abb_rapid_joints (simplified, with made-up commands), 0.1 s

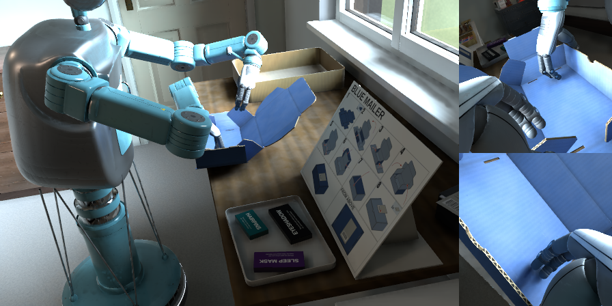R joints 81 25 -93 122 52 -90 90, 372 -39 781, -36 -4 -93, 92 13 -37, 64, tips 15 8 125, 22 89 125, 4 87 125. L joints 69 24 -43 64 92 -102 -51, 517 156 844, -38 1 -93, 3 100 0, 29, tips 15 -23 124, 21 -68 126, 4 -66 126. Torso joints 217. Base. Camera 415 -1221 1457, 3 86 -50, 99 -10 -10
T_ROB_R: MoveAbsJ [80.7,24.6,-92.6,122.0,52.0,-90.0,90.1], v10, fine, tool0;
T_ROB_R: g_MoveTo 64.5;
T_ROB_R: Set_thumb [15.1,8.4,124.6];
T_ROB_R: Set_index [21.6,88.5,124.7];
T_ROB_R: Set_middle [4.1,87.4,125.3];
T_ROB_L: MoveAbsJ [69.3,23.9,-42.5,64.3,91.6,-102.5,-51.3], v10, fine, tool0;
T_ROB_L: g_MoveTo 29.4;
T_ROB_L: Set_thumb [15.2,-22.9,124.4];
T_ROB_L: Set_index [21.1,-68.2,125.7];
T_ROB_L: Set_middle [4.1,-66.4,125.5];
Set_torso [216.8];
Set_base [0.0,0.0,0.0];

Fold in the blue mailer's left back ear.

T_ROB_R: MoveAbsJ [80.0,24.3,-93.2,120.5,53.7,-89.8,89.1], v80, fine, tool0;
T_ROB_R: g_MoveTo 64.1;
T_ROB_R: Set_thumb [15.1,9.1,124.7];
T_ROB_R: Set_index [21.5,88.5,125.4];
T_ROB_R: Set_middle [4.0,87.5,125.3];
T_ROB_L: MoveAbsJ [68.7,23.5,-42.8,63.1,90.9,-101.6,-52.6], v80, fine, tool0;
T_ROB_L: g_MoveTo 20.8;
T_ROB_L: Set_thumb [15.2,-26.9,124.4];
T_ROB_L: Set_index [21.1,-62.2,125.7];
T_ROB_L: Set_middle [4.1,-60.9,125.5];
Set_base [0.0,-0.1,0.0];
